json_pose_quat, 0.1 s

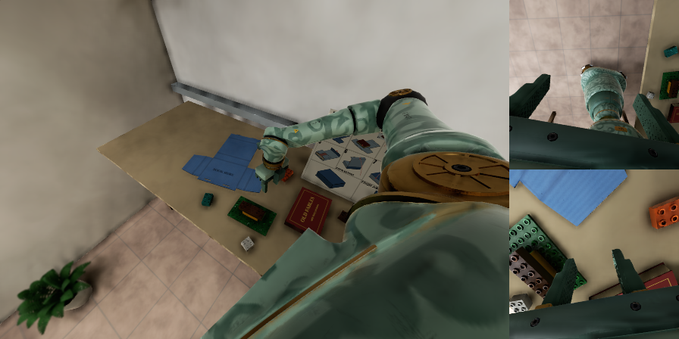R 376 -345 76, 1 -1 -100, -2 -100 1, 47. L 469 203 439, 0 -1 -100, 0 -100 1, 110. Base. Head -41 49. Camera 132 -52 593, 50 -44 -75, -66 -75 0
{"right": {"position": [0.376, -0.345, 0.076], "rotation": [0.003, 1.000, -0.011, 0.003], "gripper": 0.047}, "left": {"position": [0.469, 0.203, 0.439], "rotation": [0.003, 1.000, 0.000, 0.000], "gripper": 0.110}, "base": [0.000, 0.000, 0.000], "head": [-0.720, 0.849]}

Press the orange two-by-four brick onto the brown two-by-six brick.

{"right": {"position": [0.381, -0.374, 0.074], "rotation": [0.004, 0.991, -0.133, 0.003]}}
